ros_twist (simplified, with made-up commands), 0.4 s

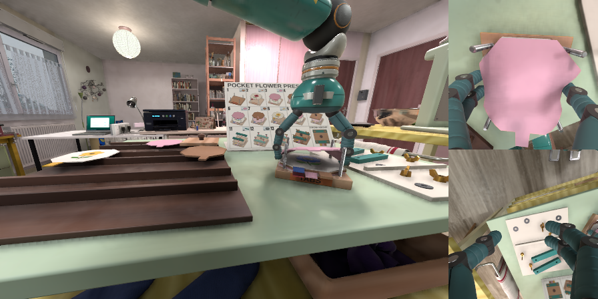R 404 -420 996, 0 0 -100, -1 100 0, 60, tips 0 -39 145, 12 38 146, -12 38 146. L 508 -142 842, 0 -1 -100, -35 -94 0, 105, tips 0 62 146, 12 -61 147, -12 -59 147. Base. Camera 184 9 925, 97 9 -23, 9 -100 0

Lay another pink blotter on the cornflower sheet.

right_twist: {linear: {x: 0.000, y: 0.000, z: 0.000}, angular: {x: 0.00, y: 0.00, z: 0.00}}
right_gripper: {position: 0.060}
right_thumb: {thumb_x: 0.000, thumb_y: 0.000, thumb_z: 0.000}
right_index: {index_x: 0.000, index_y: 0.000, index_z: 0.000}
right_middle: {middle_x: 0.000, middle_y: 0.000, middle_z: 0.000}
left_twist: {linear: {x: 0.000, y: 0.000, z: 0.001}, angular: {x: 0.00, y: 0.00, z: 0.00}}
left_gripper: {position: 0.113}
left_thumb: {thumb_x: 0.000, thumb_y: 0.010, thumb_z: 0.000}
left_index: {index_x: 0.000, index_y: -0.009, index_z: 0.000}
left_middle: {middle_x: 0.000, middle_y: -0.012, middle_z: 0.000}
cmd_vel: {linear: {x: 0.000, y: 0.000}, angular: {z: 0.000}}
